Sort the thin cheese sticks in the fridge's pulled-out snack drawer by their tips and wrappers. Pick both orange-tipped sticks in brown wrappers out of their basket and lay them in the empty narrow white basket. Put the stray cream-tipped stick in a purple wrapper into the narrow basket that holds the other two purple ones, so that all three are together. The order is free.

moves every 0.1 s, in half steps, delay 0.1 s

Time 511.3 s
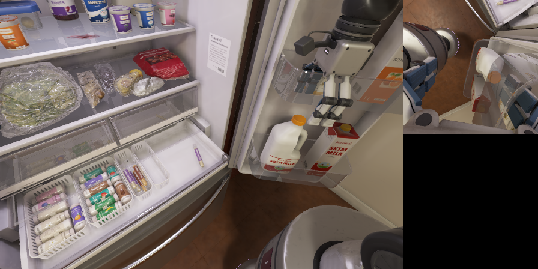C545 R566564340500600500512500599120e580483261

hold
R501486498502500497500
R504466495504500491500
R504448491506500485500
R503442490506500482500
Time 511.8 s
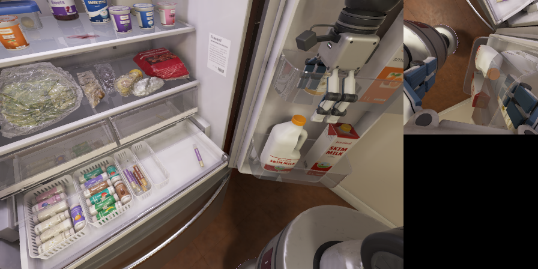C545 R567559339504600502512498599120e580483259

R504438491507502480500
R504436491505502479500
R503436490507502480500
R499436487507502480500
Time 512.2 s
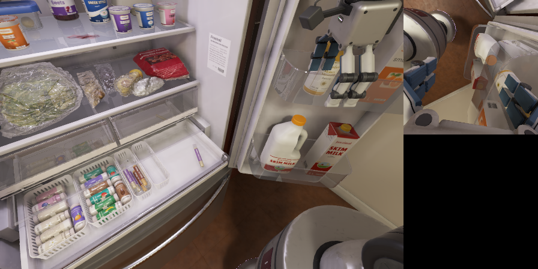C545 R568546337518598506512491599120e581483255

R478450482503506485500
R445468477500510493500
R416486473499512502500
R401498470497514508500
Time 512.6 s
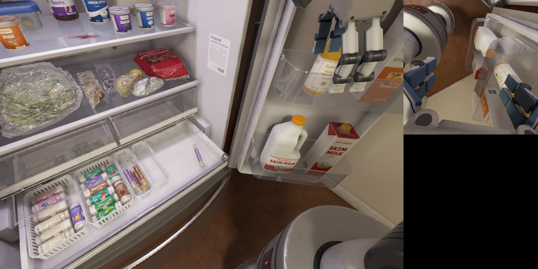C545 R560536333527596508517487598120e582483255

R396514469495516511500
R395530478495516511460
R401550493496516509460
R410568504497514510460
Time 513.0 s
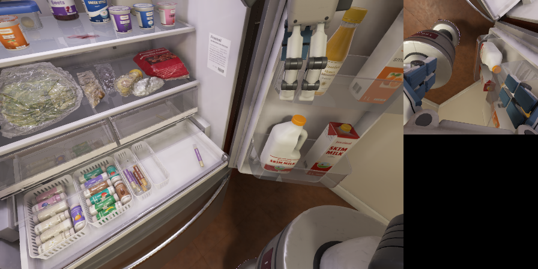C545 R539540328522597504528490595119e579483262

R419582510499514509460
R423586514500514507460
R424588517498512506464
R425590518498512506500
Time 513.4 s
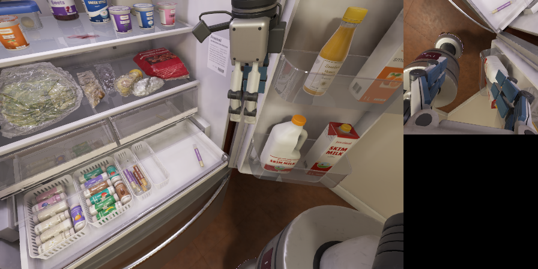C545 R523556330518598501538492592088e570484270

R428588517500514507500
R427588516501514508500
R427588516500512507500
R425590518500512507500
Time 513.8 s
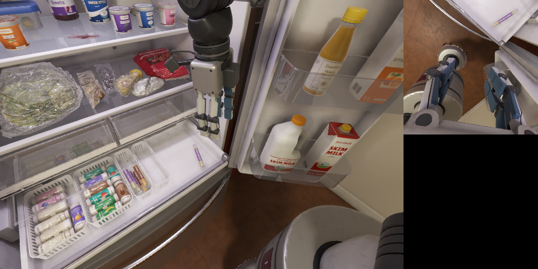C545 R508573333515599500546493588066e559488279

R424590519500514507500
R425590518501514508500
R427588516503514507500
R427588516501514506500
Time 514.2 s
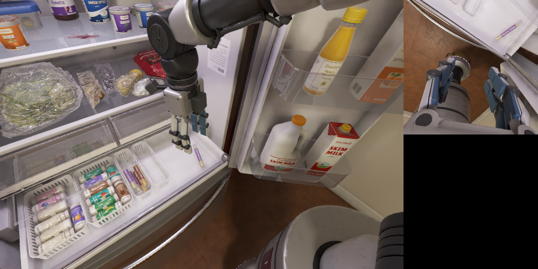C545 R493591337511599498555495584066e546495289

R425588518501514506500
R425590518501514506500
R425590518503514507500
R427588516501514508500
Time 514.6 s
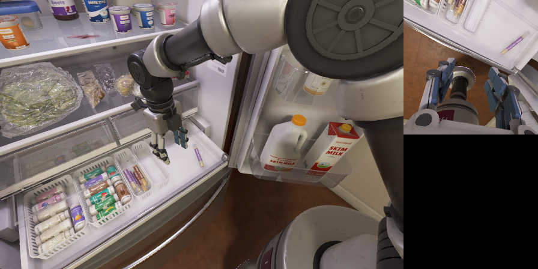C545 R478609340509600498563496578066e532506296

R427590516501514508500
R425590518503512507500
R425590518503512507500
R428588517503514507500
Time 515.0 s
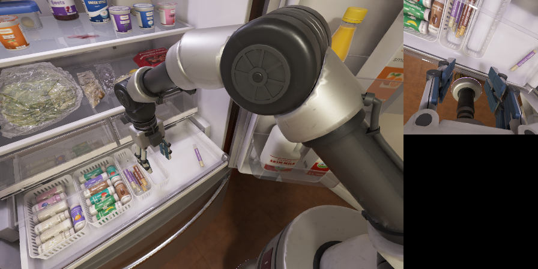C545 R463627343505600499570498572066e520521302

R428588517503514507500
R428586517503514507500
R438578514501512506500
R452562512502510504500
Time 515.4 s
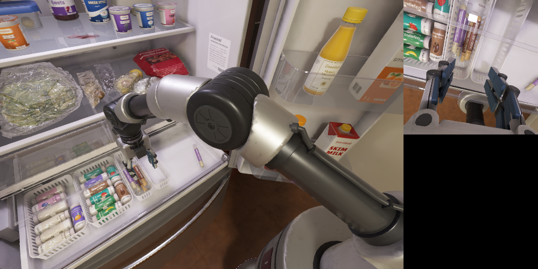C545 R448644346502600499576499565066e510541306

R471538509
R488518503
hold
R500500500
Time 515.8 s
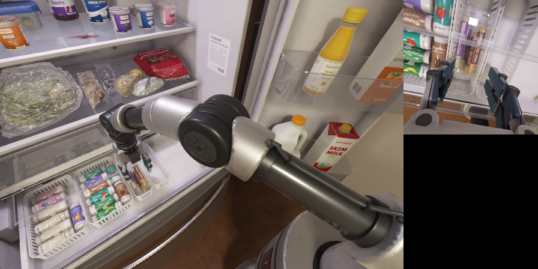C545 R443650348501600500578499562066e506554307

hold
R502504497
R518514486
R530528475499502502500
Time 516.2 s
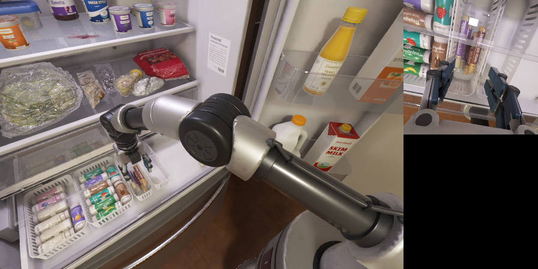C545 R443651347500600500578500562066e506554307

R524546478498502503500
R511558488496500505500
R504552495496500505500
R503534500
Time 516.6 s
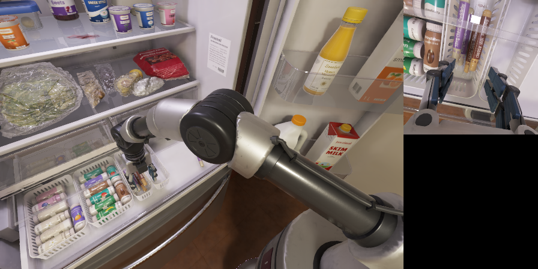C545 R447661343498600499579503562066e507551307

R506514505501500498500
R509502511502500497500
R511500513504500495500
R509500514
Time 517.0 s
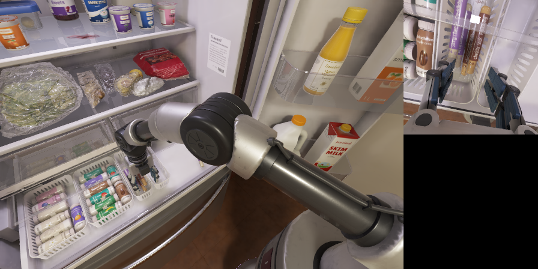C545 R449663345498600499579502562066e507554308

R499500519
R488502523
R481502526
R478500526
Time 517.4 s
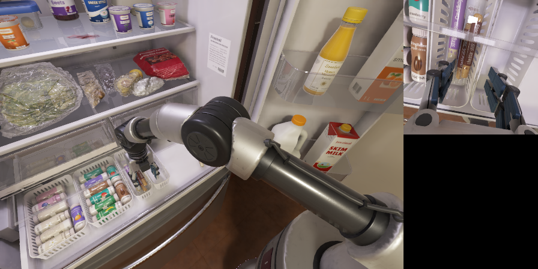C545 R448663349499600500579501562066e507557309

R478500526
R482496522501500498500
R493480507
R502464494502500497500
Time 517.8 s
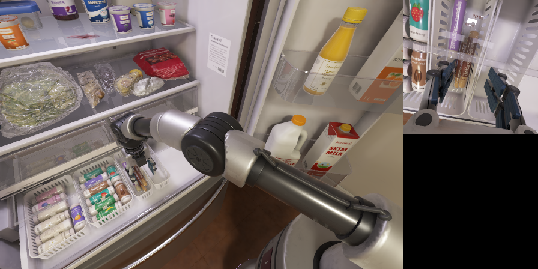C545 R444662353500600500579500562066e507567310

R511452485505500496500
R511458481505500494462
R505474479504500495500
R496492478502500497500
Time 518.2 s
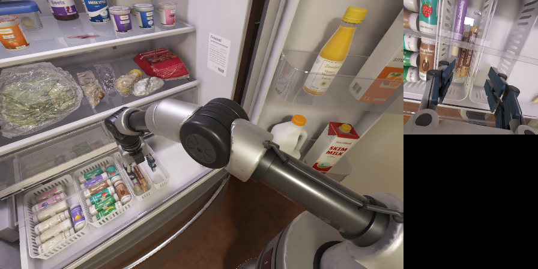C545 R446654350503600503579496561064e506557308

R492500477
R492500477501500498500
R494500478
R494500481501500498500
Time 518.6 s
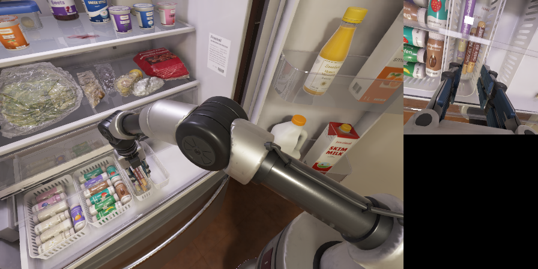C545 R444654346504600504579494561031e505554305

R495500486501500498500
hold
hold
R503500502500500500538
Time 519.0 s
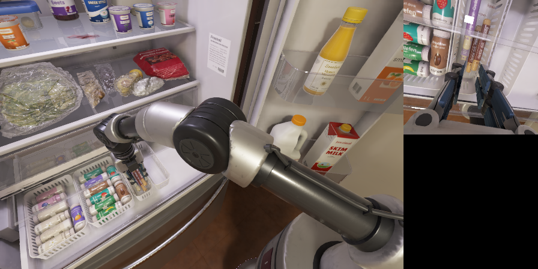C545 R443654343505600505579493561028e504554303

R517500500498500503500
R532500496494500505500
R541500495493500507500
R536500494494500508500
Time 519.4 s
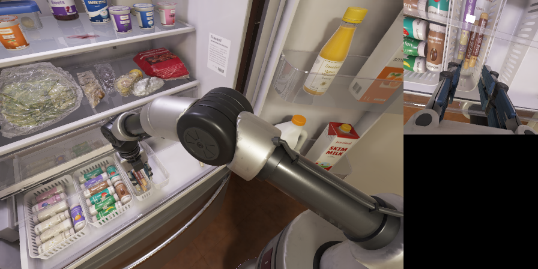C545 R448654343503600502579497561044e506549304

R522500496
R510502497
R501520498501500496500
R500538497506500492500
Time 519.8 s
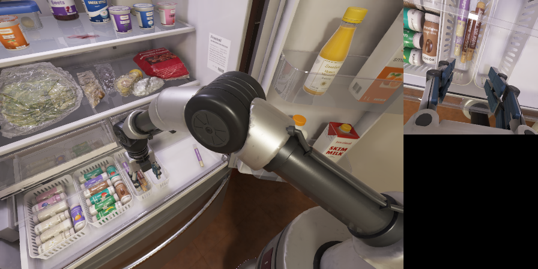C545 R452654342500600500579500562066e509543306

R501550496507500490500
R501548496507500490500
R501540498505500494500
R500528500
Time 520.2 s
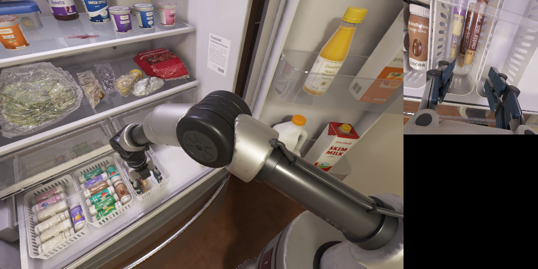C545 R452664342507600505578492561066e506551305

R499514502
R496504505
R491502513
R486502519
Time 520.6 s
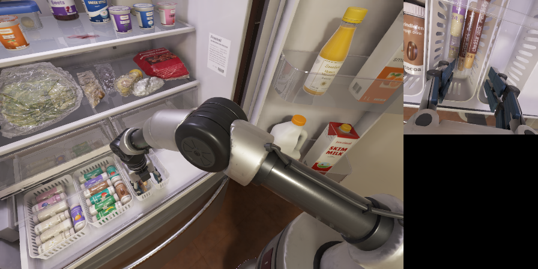C545 R451666342506600505578492561066e505554305

R482502524
R486500522
R497492508
R508486489
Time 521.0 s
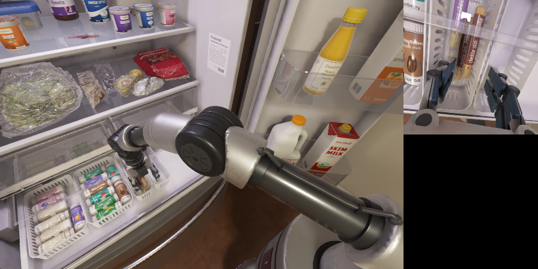C545 R449666347507600505578492561066e505560306

R519486474
R521494471
R514500481
hold
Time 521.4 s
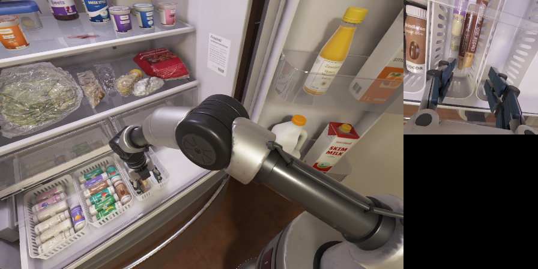C545 R452664342507600505578492561066e505553305

hold
hold
R500508500
R500516500
R501520498
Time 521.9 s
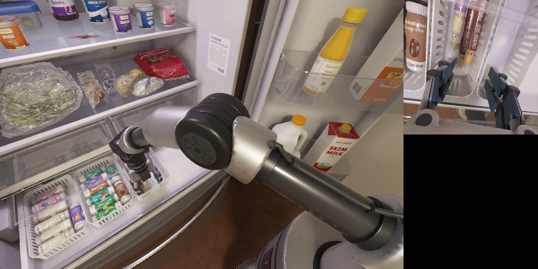C545 R452665341507600505578491561066e505552304

R500518500
R497510500
R496504502
R494502508
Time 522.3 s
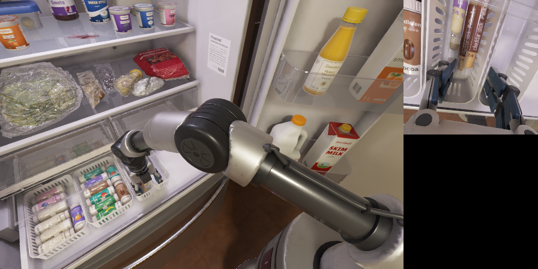C545 R452668341507600505578491561066e505555305

R491502513
R488502516
R489498515
R495480511
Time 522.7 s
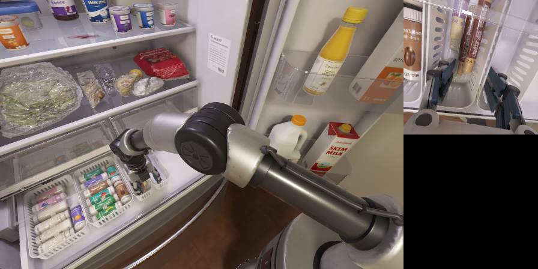C545 R450668344507600505578492562066e504558305

R499458504
R499436504498500503500
R496432505495500506462
R486450502
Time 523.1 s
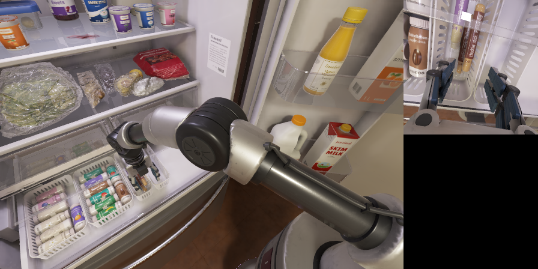C545 R450660345506600505578492562066e506554305

R477476494500502500500
R471494489502500497500
R474500488502500497500
R483502493
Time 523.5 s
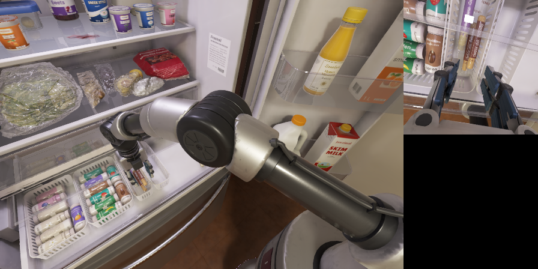C545 R446654344505600504579494561046e505552304

hold
hold
hold
R496510509496500505485
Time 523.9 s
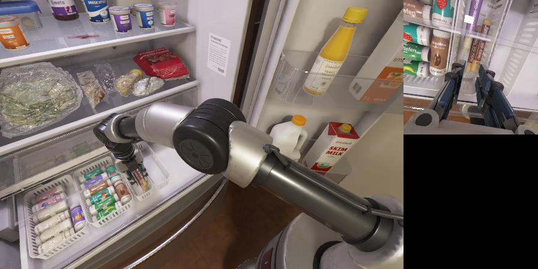C545 R443654343505600505579493561028e504554304

R490522517494500508500
R493532520493500507500
R497536515495500506500
R501532506
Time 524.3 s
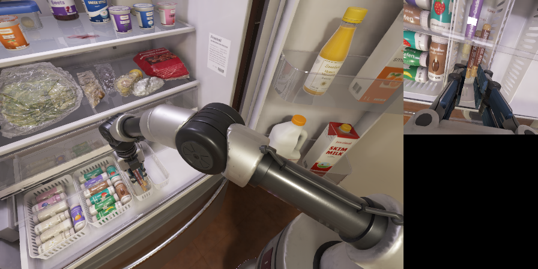C545 R442658346502600501579498561017e505559306

R502526501
R496514495
R493506490
R492502487
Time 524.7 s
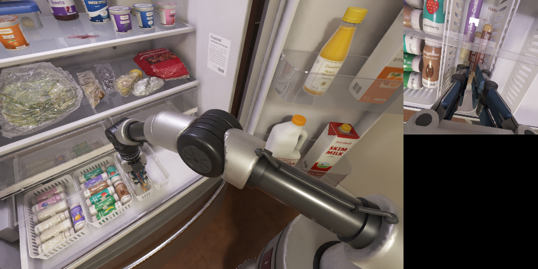C545 R442663347500600500579500561013e505563307

R493502485
R495502486
R495500486
R499490492501500498500
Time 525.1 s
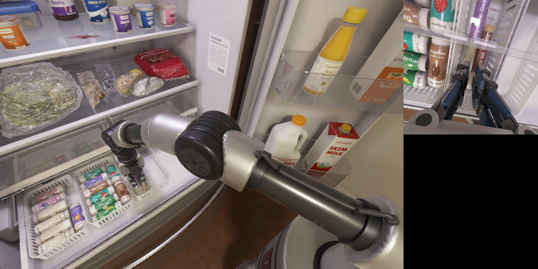C545 R441663344500600500579500561013e504562306

R504480495505500494510
R509478494509500487500
R514482495513500482500
R514488495513500482500
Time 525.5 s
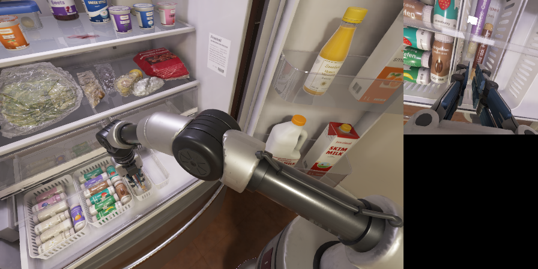C545 R441660342504600504579494561017e503560304

R510492497509500487500
R506498499505500494500
R503500500
hold
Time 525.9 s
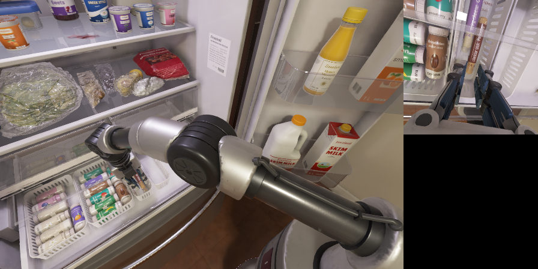C545 R443658342513599510578483560023e501561301

hold
hold
R500510500504500495500
R501520498507502493500
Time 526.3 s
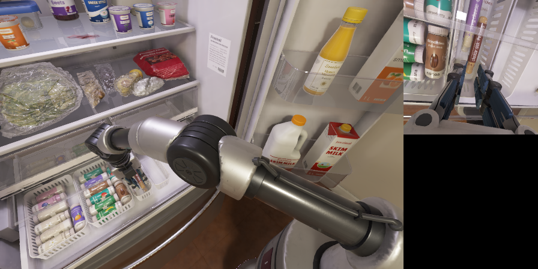C545 R444658342514598511578483560023e501561301

R502528497507502490500
R502526497507502490500
R503526500
R502522501
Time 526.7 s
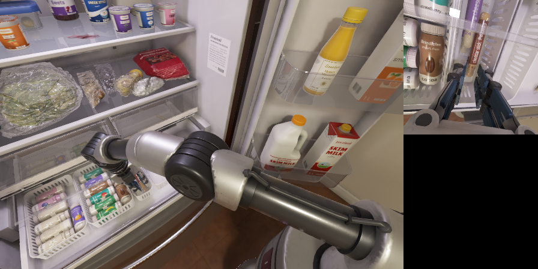C545 R444663341520597515577475558023e500569299

R502512501
hold
hold
R500500500500500500490
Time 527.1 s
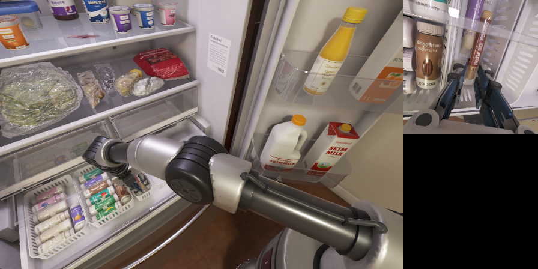C545 R444665341520597516577474558023e500572299

hold
hold
hold
hold
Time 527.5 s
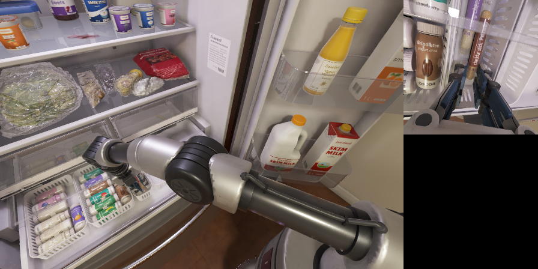C545 R444665341520597516577474558019e500572299

R497492500495500504500
R497480500487500508500
R499466502479502509500
R504458498471502509500
